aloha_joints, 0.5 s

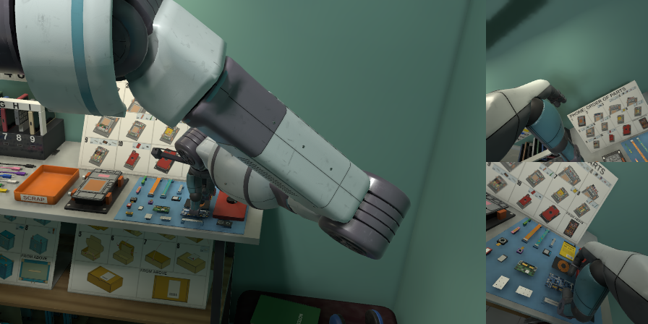R joints 21 54 -39 119 16 -70 63, 538 -291 25, -3 0 -100, 98 -19 -3, 17, tips 24 32 134, 26 85 135, 8 54 93. L joints 89 23 -55 101 47 -105 58, 726 -4 509, 0 0 -100, -100 0 0, 119, tips 22 14 152, 30 -130 154, 6 -130 154. Torso joints 552. Camera -634 -375 707, 91 -1 -42, 2 -100 7
[1.545, 0.400, -0.965, 1.763, 0.824, -1.833, 1.012, 1.00, 0.022, 0.014, 0.152, 0.030, -0.130, 0.154, 0.006, -0.130, 0.154, 0.368, 0.942, -0.679, 2.070, 0.285, -1.216, 1.091, 0.14, 0.024, 0.032, 0.134, 0.026, 0.085, 0.135, 0.008, 0.054, 0.093, 0.552]

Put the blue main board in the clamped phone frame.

[1.545, 0.400, -0.964, 1.763, 0.824, -1.833, 1.012, 1.00, 0.022, 0.014, 0.152, 0.030, -0.130, 0.154, 0.006, -0.130, 0.154, 0.360, 0.915, -0.688, 2.043, 0.254, -1.207, 1.099, 0.14, 0.024, 0.032, 0.133, 0.026, 0.085, 0.135, 0.008, 0.054, 0.092, 0.552]
